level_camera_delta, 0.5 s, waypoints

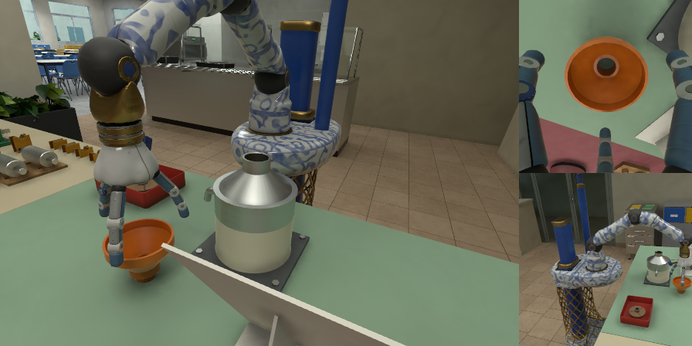R -199 284 388, -1 100 -1, 89 0 -45, 142, tips 0 -82 147, 71 41 147, -71 41 147. Base. Camera 400, 2 42 91, 100 -4 0

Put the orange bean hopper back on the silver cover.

R501521500500500499479t500515500i487493500m513493500 B500500500
